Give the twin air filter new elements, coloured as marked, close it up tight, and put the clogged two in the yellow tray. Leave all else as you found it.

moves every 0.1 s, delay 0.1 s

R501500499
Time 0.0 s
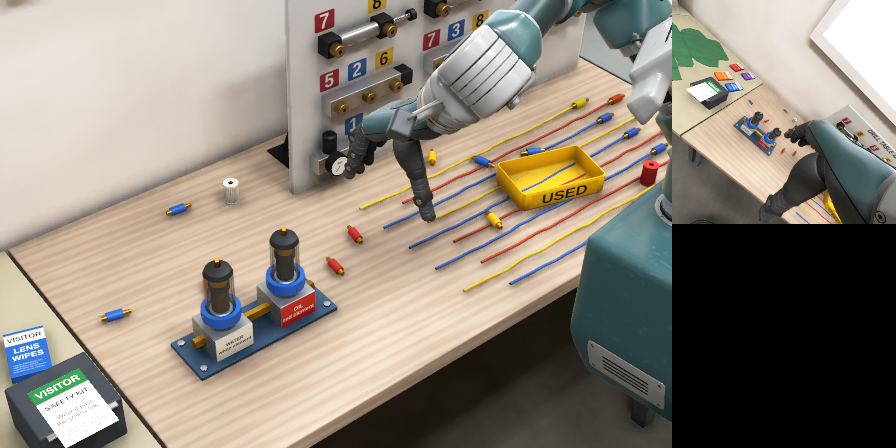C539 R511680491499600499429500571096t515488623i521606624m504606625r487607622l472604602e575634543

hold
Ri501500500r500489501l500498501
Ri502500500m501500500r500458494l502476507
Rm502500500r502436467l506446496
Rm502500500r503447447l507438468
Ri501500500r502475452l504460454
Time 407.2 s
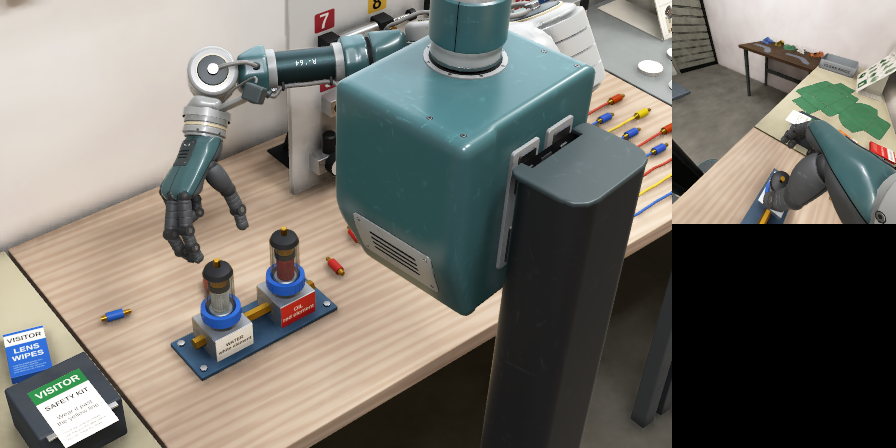C539 R455725524534589470434500425075t515502625i523592626m507592626r490540566l478539559e532681571

R513491482
R510498486
R506500490
R503500495
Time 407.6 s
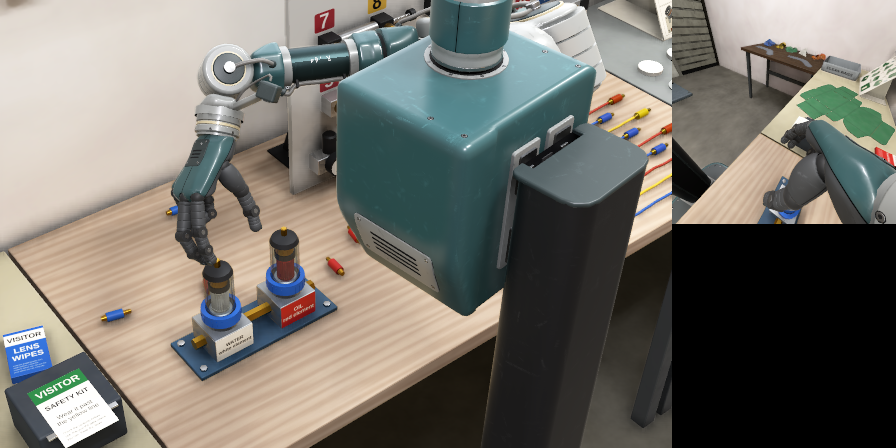C539 R460721518534589470434500425075t515502625i523592626m507592626r490540566l478539560e536680572

hold
hold
hold
hold
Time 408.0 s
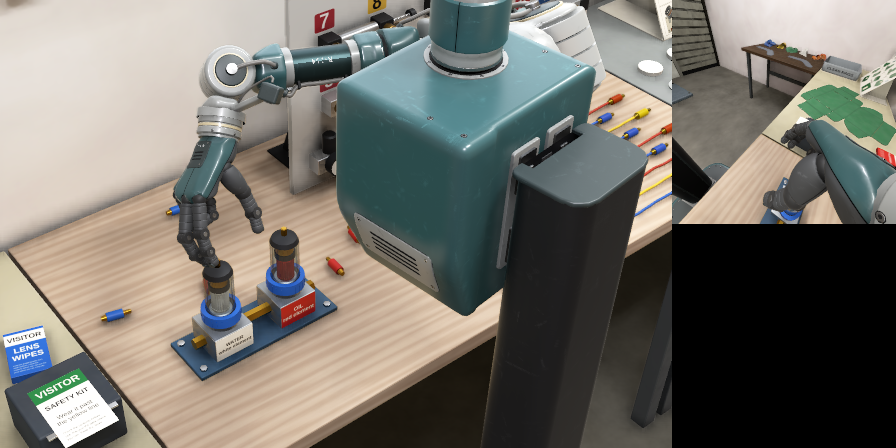C539 R460721517534589470434500425075t515502625i523592626m507592626r490540566l478539560e536680572

hold
R500500498
hold
hold
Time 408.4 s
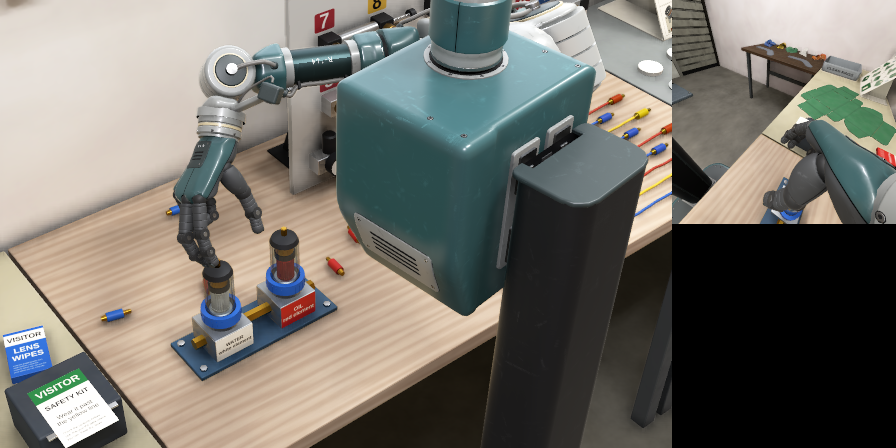C539 R460721517534589470434500425075t515502625i523592626m507592626r490540566l478539560e536680572

done
